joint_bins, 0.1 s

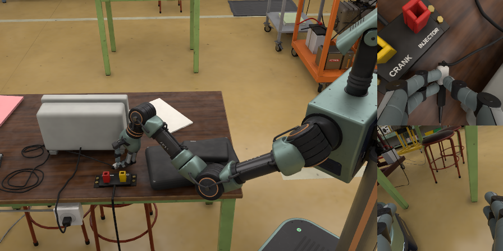R joints -11 31 53 122 -69 -23, 366 -337 429, 52 77 -36, 75 -62 -23, 126, tips 0 -75 146, 12 74 147, -12 74 147. L joints 44 25 79 8 -103 167, 648 467 766, 33 25 -91, 94 -8 32, 3, tips 0 13 145, 12 -6 144, -12 -8 145. Torso joints 463. Camera -222 1075 1678, 54 -61 -59, -75 -66 0

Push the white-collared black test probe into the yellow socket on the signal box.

128 128 128 128 128 128 255 128 128 128 128 128 128 128 128 128 128 128 128 128 128 128 0 128 129 128 128 128 128 128 127 128 128
